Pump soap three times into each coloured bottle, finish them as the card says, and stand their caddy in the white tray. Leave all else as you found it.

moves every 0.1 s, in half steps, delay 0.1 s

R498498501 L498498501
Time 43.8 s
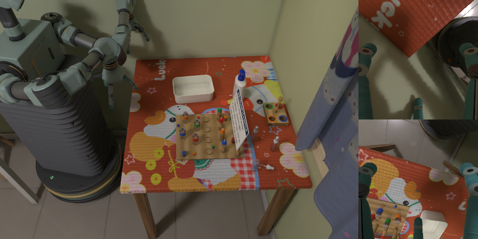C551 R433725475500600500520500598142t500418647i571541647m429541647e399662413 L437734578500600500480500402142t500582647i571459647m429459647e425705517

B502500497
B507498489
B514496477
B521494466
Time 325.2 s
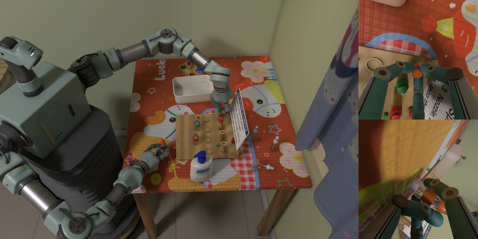C551 R480771429545540580519408535029t500528602i519508652m482506651e419724324 L552756482516597516567478571013t500513646i514492646m487493646e486684513

L468422476501500502500
L434442453499500502500e489460505
L402460433497500503500
L379478418497500505500
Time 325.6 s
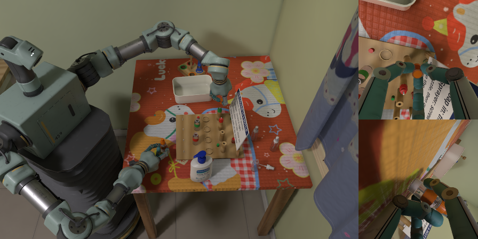C551 R480771429545540580519408535029t500528602i519508652m482506651e419724324 L548743478515598515567478571013t500513646i514492646m487493646e485677514

L368486410497500505500i486507492m514508492
L365494407495500506500t500489495i484508491m516509491
L365496405495498506500t500488494i482509490m517510490
L365498405495500506500t500487493i482509489m518510489
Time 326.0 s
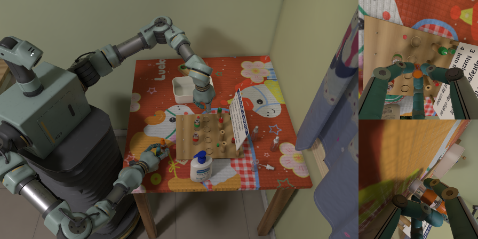C551 R480771429545540580519408535029t500528602i519508652m482506651e419724324 L524741461513598513568481571013t500513646i514492646m487493646e483674515

L363498406495500506500
L363498408495500506500
L365498407495500506500e526494434
L371502412495500506500e527494423
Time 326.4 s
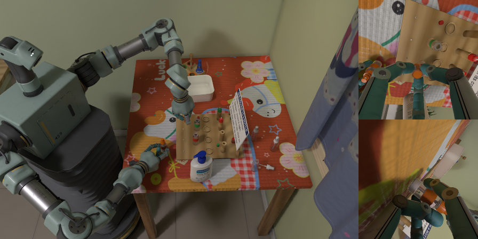C551 R480771429545540580519408535029t500528602i519508652m482506651e419724324 L504741447511599511568484572013t500513646i513492646m487493646e486673509

L381508419495500506500
L411518439
L442526461497500503500
L471522482
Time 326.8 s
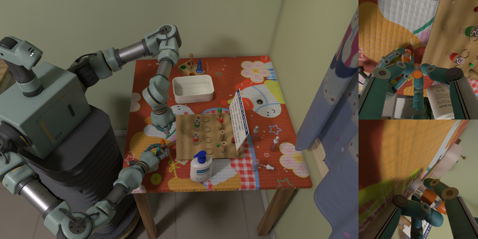C551 R480771429545540580519408535029t500528602i519508652m482506651e419724325 L483743432509599509568487572013t500513646i513492646m487493646e491673494

Lt500492497i487506493m514506493
hold
hold
hold
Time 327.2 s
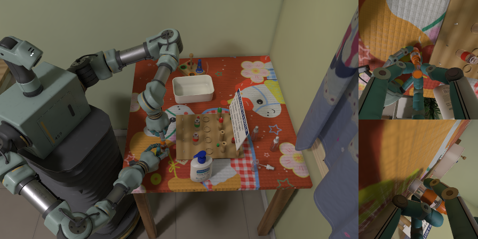C551 R480771429545540580519408535029t500528602i519508652m482506651e419724325 L481745431508599508568488572013t500513646i514492646m487493646e491675493

hold
L500508500t500487493i482509489m519510488
L501518502498500501500t500486492i480510488m520510487
L501526502m521510487
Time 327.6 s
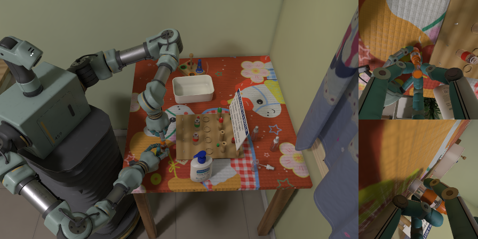C551 R480771429545540580519408535029t500528602i519508652m482506651e419724325 L481746431508599508569489572013t500513646i514492646m487493646e491676494

L501526502i480510487
L498524501
L498522499
L498518499
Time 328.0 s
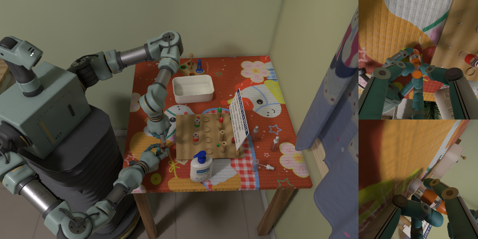C551 R480771429545540580519408535029t500528602i519508652m482506651e419724325 L482750431508599507568489572012t500512646i514492646m487493646e492678494

L498516499
L498514499
L498514499
L498518501t500485492i477511486m523512485
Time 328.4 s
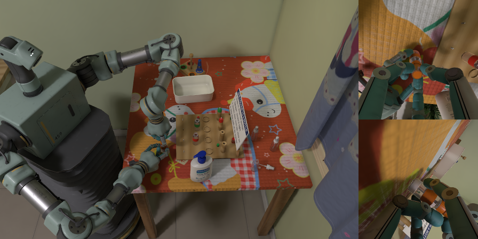C551 R480771429545540580519408535029t500528602i519508652m482505651e419724325 L482753431508599507569489572012t500512645i514492645m487493646e492680494

L498522501t500483490i475512483m525513482
Lt500480488i473513481m527514480
Lt500479487i474515482m527515481
hold
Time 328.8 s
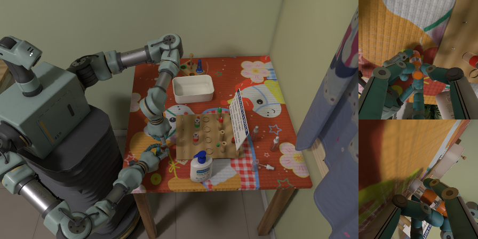C551 R480771429545540580519408535029t500528602i519508652m481505651e419724325 L482754431508599507568489572011t500513645i513493644m488494645e492681494

Lm526514482
hold
hold
hold
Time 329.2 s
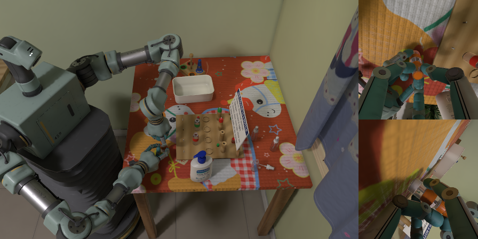C551 R480771429545540580519408535029t500528602i519508652m481505651e419724325 L482754431508599507568489572011t500513645i514494644m488495645e492681494

Ri513508499m488509499
Ri511508498m490509498
Rm490509498
Ri509506498m489508498
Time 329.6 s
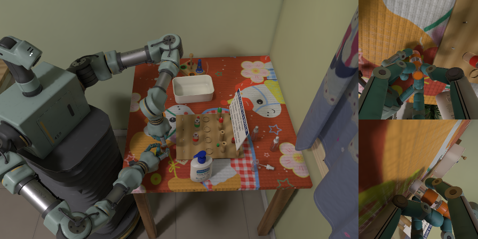C551 R480771428545540580520409535037t500528602i524512651m477510650e419724325 L482754431508599507568489572011t500513645i514494644m488495645e492681493

Ri503503498m496504499
Rm499502498
Ri499500498
hold
